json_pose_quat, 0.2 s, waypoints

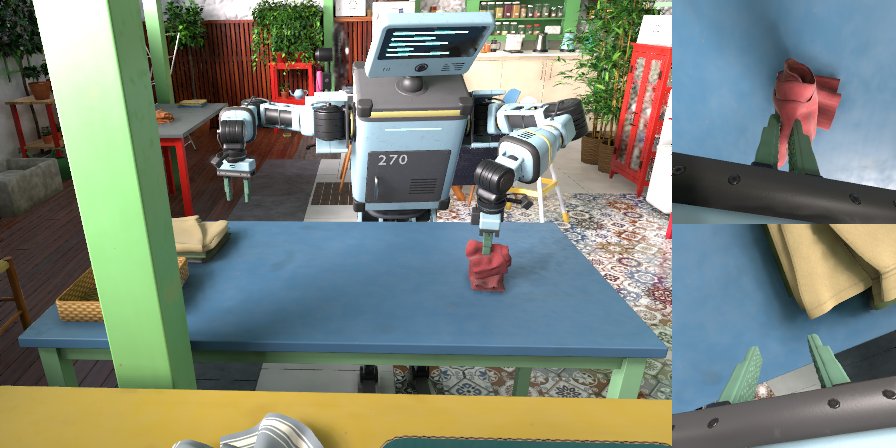R 160 -545 129, 1 -1 -100, -30 -95 0, 52. L 511 140 94, -18 7 -98, 94 -29 -19, 11. Base. Camera 1696 -282 663, -92 3 -38, 3 100 -2
{"right": {"position": [0.160, -0.545, 0.129], "rotation": [0.003, 0.988, -0.154, 0.006], "gripper": 0.052}, "left": {"position": [0.511, 0.140, 0.094], "rotation": [0.081, -0.802, -0.590, 0.054], "gripper": 0.011}, "base": [0.000, 0.000, 0.000]}

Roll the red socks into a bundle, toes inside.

{"left": {"position": [0.516, 0.140, 0.094], "rotation": [0.103, -0.796, -0.592, 0.071], "gripper": 0.006}}
